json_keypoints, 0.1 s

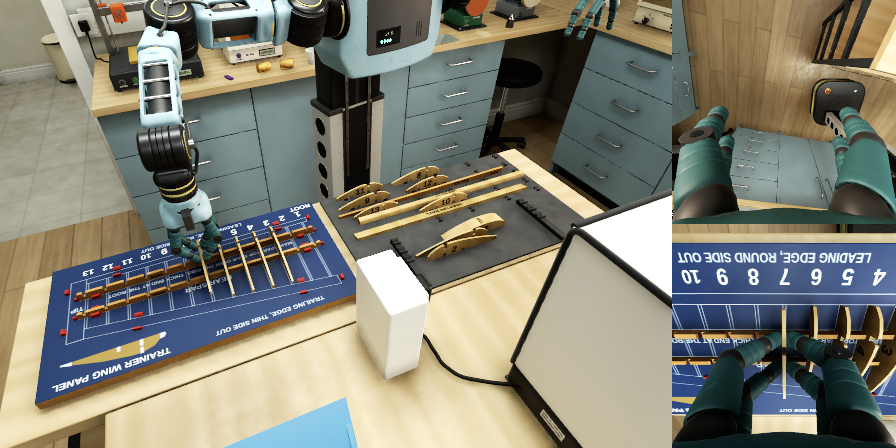R 303 -629 927, 0 0 -100, 19 98 0, 0, tips 19 -7 130, 19 7 131, -19 7 131, -19 -7 131. L 303 505 1111, 0 0 -100, 0 -100 0, 112, tips 19 66 131, 19 -66 131, -19 -66 131, -19 66 131. Base. Camera 931 -715 1482, -64 40 -66, 55 83 -3
{"right": {"points": [302.5, -628.6, 1047.0, 301.2, -638.8, 927.0, 304.9, -619.1, 927.0], "thumb": [18.6, -7.1, 130.2], "index": [18.6, 7.5, 130.6], "middle": [-18.6, 7.3, 130.5], "ring": [-18.6, -7.2, 130.6]}, "left": {"points": [303.4, 505.1, 1231.0, 303.1, 439.1, 1111.1, 303.2, 570.8, 1111.0], "thumb": [18.6, 66.1, 131.0], "index": [18.6, -66.2, 131.0], "middle": [-18.6, -66.2, 131.0], "ring": [-18.6, 66.2, 131.0]}, "base": [0.0, 0.0, 0.000]}

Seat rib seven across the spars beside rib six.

{"right": {"points": [300.2, -628.0, 1040.3, 300.6, -638.4, 920.4, 304.4, -618.8, 920.4], "thumb": [18.6, 3.9, 125.0], "index": [18.6, -9.5, 121.5], "middle": [-18.6, -10.6, 120.7], "ring": [-18.6, 10.7, 120.8]}, "left": {"points": [303.2, 505.0, 1231.1, 303.0, 439.1, 1111.1, 303.0, 570.8, 1111.0]}, "base": [-0.2, -0.2, 0.000]}
